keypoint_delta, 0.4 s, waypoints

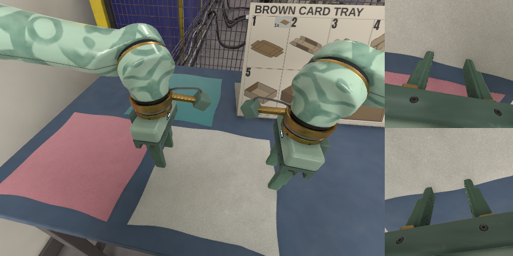R 164 330 213, -6 100 1, 21 0 98, 46. L -61 326 261, 5 100 0, -21 1 -98, 46. Base. Head 12 44. Camera 374, 0 70 72, 100 0 0

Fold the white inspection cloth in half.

R500531500500499500500499500 L499534500501499500501499500 B500500500
